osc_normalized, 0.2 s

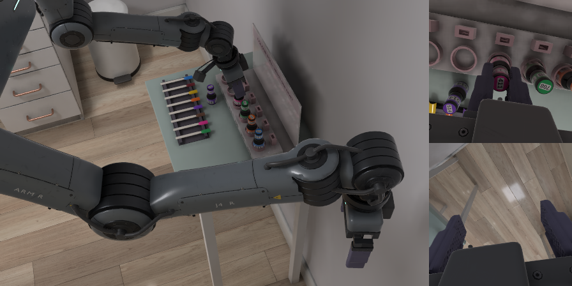R 640 -178 356, 0 0 -100, 0 -100 0, 94. L 413 409 87, 19 8 -98, 37 -93 -1, 20. Base. Camera 492 -605 1162, -10 60 -79, 100 7 -7

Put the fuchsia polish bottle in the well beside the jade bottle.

[0.000, 0.000, 0.000, 0.000, 0.000, 0.000, -1.00, 0.000, 0.001, -0.055, -0.005, 0.000, -0.001, 0.24, 0.000, 0.000, 0.000]
